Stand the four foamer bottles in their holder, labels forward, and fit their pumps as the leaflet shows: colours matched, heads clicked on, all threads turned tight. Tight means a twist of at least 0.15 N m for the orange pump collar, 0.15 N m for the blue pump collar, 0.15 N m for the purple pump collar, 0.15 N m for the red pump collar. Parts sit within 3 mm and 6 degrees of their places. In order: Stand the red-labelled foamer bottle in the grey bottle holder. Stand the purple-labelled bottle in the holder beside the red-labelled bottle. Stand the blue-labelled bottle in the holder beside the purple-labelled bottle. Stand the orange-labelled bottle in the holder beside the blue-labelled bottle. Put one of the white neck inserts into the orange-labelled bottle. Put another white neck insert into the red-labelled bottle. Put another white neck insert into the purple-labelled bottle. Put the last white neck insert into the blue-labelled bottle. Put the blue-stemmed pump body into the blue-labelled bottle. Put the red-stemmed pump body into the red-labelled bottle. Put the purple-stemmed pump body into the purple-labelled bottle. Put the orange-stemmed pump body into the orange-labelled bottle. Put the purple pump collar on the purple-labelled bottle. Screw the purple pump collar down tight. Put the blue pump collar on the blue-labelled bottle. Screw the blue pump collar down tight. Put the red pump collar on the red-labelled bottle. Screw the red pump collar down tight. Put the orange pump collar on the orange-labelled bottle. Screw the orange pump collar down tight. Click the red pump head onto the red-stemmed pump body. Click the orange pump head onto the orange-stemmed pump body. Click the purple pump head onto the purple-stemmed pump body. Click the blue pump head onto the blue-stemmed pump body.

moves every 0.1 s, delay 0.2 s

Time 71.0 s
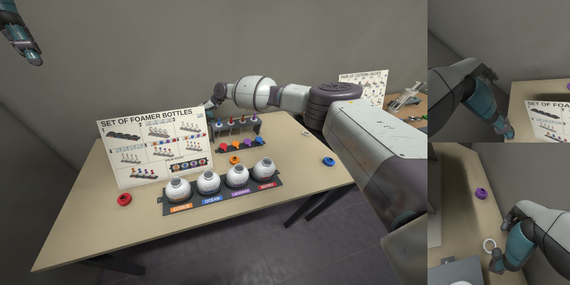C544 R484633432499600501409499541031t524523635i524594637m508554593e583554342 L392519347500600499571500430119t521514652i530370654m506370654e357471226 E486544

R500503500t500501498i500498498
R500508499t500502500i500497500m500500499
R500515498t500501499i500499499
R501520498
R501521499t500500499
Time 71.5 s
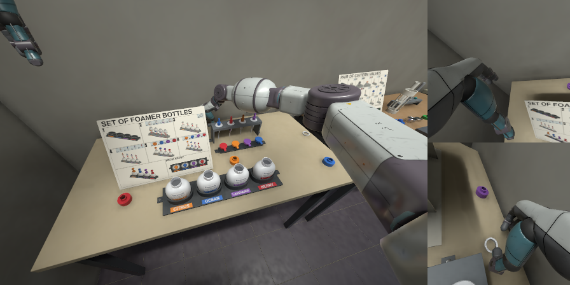C544 R485634432499600501409499541029t524524634i524592635m508554593e583555342 L392519347500600499571500430119t521514652i530370654m506370654e357471226 E486544

R501518500m500500501
R500513500
R500508500
hold
hold
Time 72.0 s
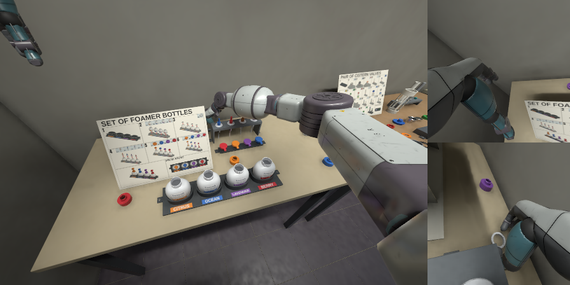C544 R485644431499600501409499541029t524524634i524592635m508554593e581560341 L392519347500600499571500430119t521514652i530370654m506370654e357471226 E486544

Rt500501500i500498500
Rt500504500i501495500
hold
Rt500505500i501495500
Rt500504500i500495500
Ri500495500
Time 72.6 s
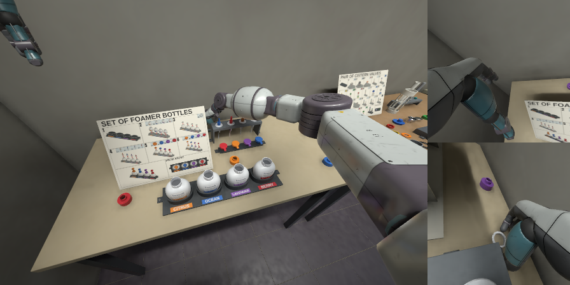C544 R485644431499600501409499541024t524527634i525588635m508554593e581561341 L392519347500600499571500430119t521514652i530370654m506370654e357471226 E486544

Rt500499499i500499499m500500499
Rt500501499i500498499m500500496
hold
Rt500504499i500497499m500500496
Ri500496499m500500496
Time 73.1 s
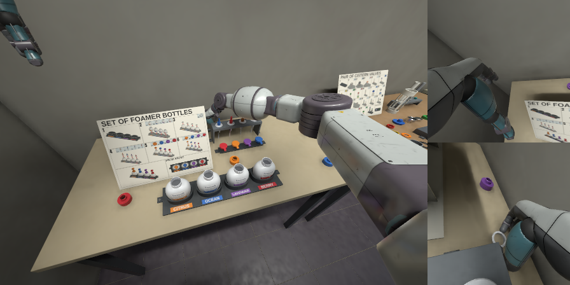C544 R485644431499600501409499541021t524529633i525585635m508554591e581561341 L392519347500600499571500430119t521514652i530370654m506370654e357471226 E486544

Rm500500496
Rm500500496
Rm500500496
R500500500
R500497500m500501497e500494501
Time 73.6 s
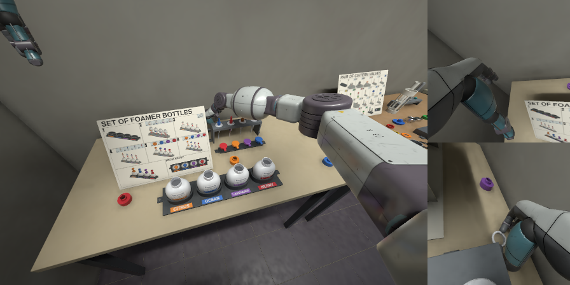C544 R485644431499600501409499541019t524530633i525585635m508554585e581561341 L392519347500600499571500430119t521514652i530370654m506370654e357471226 E486544

R500492500
R500484500
R500474500t501502499i501496499
R500462500
R499452500e507473501
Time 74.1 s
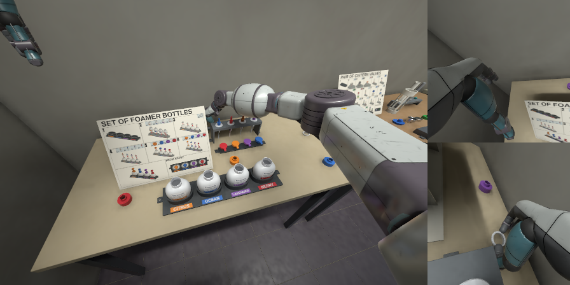C544 R485640431499600501409499541019t524531633i525584635m508555581e582558341 L392520347500600499571500430119t521514652i530370654m506370654e357471226 E486544

R499446499t499502499i500496499e507469501
R500442500e507468500
R501441500e505470500
R500440501t500502500e504471499
R499440500e502472499
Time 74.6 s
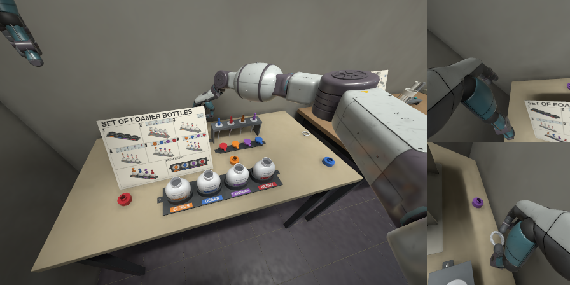C544 R485614431499600501409499541017t524532633i526583635m508555581e586545341 L392520347500600499571500430119t521514652i530370654m506370654e357471226 E486544

R500441500e500472499
R500439501e499471498
R500443497e500475498
R498450492e501476497
R496459482500499500500
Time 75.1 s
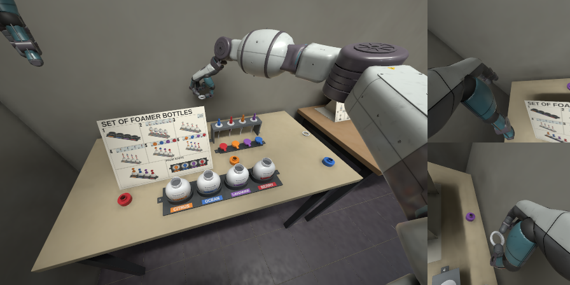C544 R485584431499600501409498540017t524532633i526583635m508555581e588531341 L392520347500600499571500430119t521514652i530370654m506370654e357471226 E486544

R494469471500497500500
R493487456499496500500
R491494448499496500500e524489490
R490498443500496500500e525490489
R489500441500495500500e521492490
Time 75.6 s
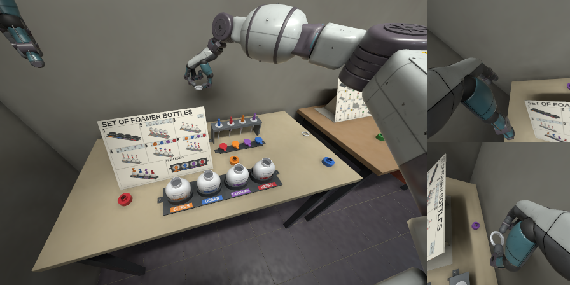C544 R482569416499600501407498537017t524532634i526583635m508555581e593522338 L392520347500600499571500430119t521514652i530370654m506370654e357472226 E486544

R489500441499495500500e518493491
R489501441499495500500e515494492
R489501441499495500500e514493492
R490502441499495500500e511493493
R489500442499495500500e509493494
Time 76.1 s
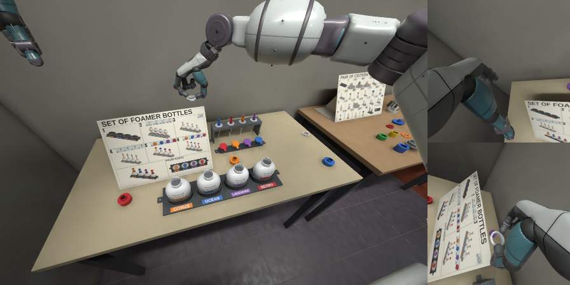C544 R476568387499600502404498529017t524532634i526583635m508555581e604517333 L392519347500600499571500430119t521514652i530370654m506370654e357471226 E486544

R489505442498495500500e507497496
R489509445499495500500e503498498
R490518449499496500500e502499499
R491530453499496500500e499506502
R492537457499496501500e498509503
